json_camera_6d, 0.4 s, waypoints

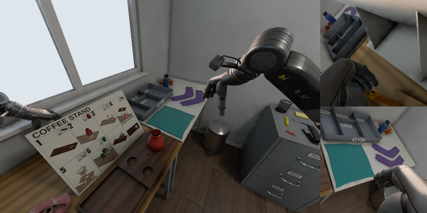R 198 -12 447, -1 83 55, -14 -55 82, 96, tips 15 -12 123, 21 106 124, 4 106 125, -13 107 122, -28 104 102. L -508 119 570, -1 83 55, -77 34 -54, 39, tips 15 -19 125, 21 -73 125, 4 -73 125, -12 -75 122, -28 -76 110. Base. Camera 1350, 1 -83 -55
{"right": {"position": [0.198, -0.012, 0.447], "rotation": [-0.989, 0.068, -0.128, -0.144, -0.547, 0.825], "gripper": 0.096, "thumb": [0.015, -0.012, 0.123], "index": [0.021, 0.106, 0.124], "middle": [0.004, 0.106, 0.125], "ring": [-0.013, 0.107, 0.122], "little": [-0.028, 0.104, 0.102]}, "left": {"position": [-0.508, 0.119, 0.570], "rotation": [0.641, 0.431, -0.636, -0.768, 0.345, -0.540], "gripper": 0.039, "thumb": [0.015, -0.019, 0.125], "index": [0.021, -0.073, 0.125], "middle": [0.004, -0.073, 0.125], "ring": [-0.012, -0.075, 0.122], "little": [-0.028, -0.076, 0.110]}, "base": [0.000, 0.000, 0.000]}

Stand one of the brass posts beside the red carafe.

{"right": {"position": [0.198, -0.012, 0.448], "rotation": [-0.989, 0.068, -0.128, -0.144, -0.547, 0.825], "gripper": 0.096, "thumb": [0.015, -0.012, 0.123], "index": [0.021, 0.106, 0.124], "middle": [0.004, 0.106, 0.125], "ring": [-0.013, 0.107, 0.122], "little": [-0.028, 0.104, 0.102]}, "left": {"position": [-0.508, 0.132, 0.578], "rotation": [0.641, 0.431, -0.635, -0.768, 0.346, -0.540], "gripper": 0.035, "thumb": [0.015, -0.022, 0.124], "index": [0.021, -0.072, 0.125], "middle": [0.005, -0.072, 0.125], "ring": [-0.012, -0.073, 0.122], "little": [-0.028, -0.076, 0.110]}, "base": [0.000, 0.000, 0.000]}
